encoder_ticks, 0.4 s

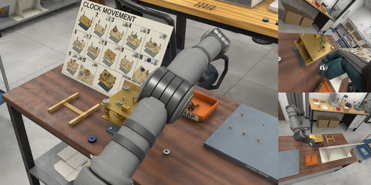R joints 6 52 24 52 18 84 -101, 547 147 120, 1 0 -100, -31 95 0, 9, tips 12 28 104, 21 49 105, 4 50 105. Torso joints 530. Base. Camera -143 -296 702, 63 52 -57, 63 -78 -1
2114,2640,2315,2644,2255,2999,897,9,12,28,104,21,49,105,4,50,105,530,0,0,2048

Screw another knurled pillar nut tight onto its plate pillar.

2047,2690,2344,2517,2157,3251,676,0,14,42,99,19,42,103,4,43,102,530,0,0,2048
